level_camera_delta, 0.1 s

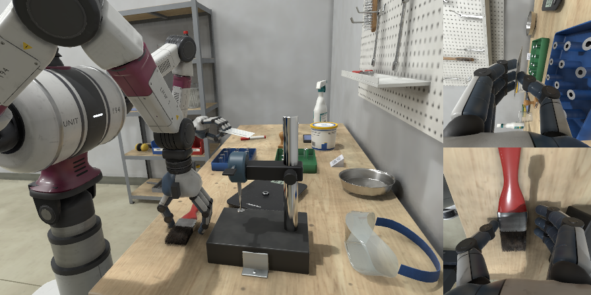R -111 367 626, 1 100 7, 99 0 -14, 64, tips 0 -43 145, 23 39 147, 0 40 147, -23 39 147. L -4 244 1109, 89 5 -46, -5 100 3, 0, tips 0 8 144, 23 -6 146, 0 -6 146, -23 -6 146. Camera 387, -2 27 96, 100 7 0

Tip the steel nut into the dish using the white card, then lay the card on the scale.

R500500500500500500491t500505500i500495500m500495500r500495500 L500500500t500479488i500512494m500516492r500511495
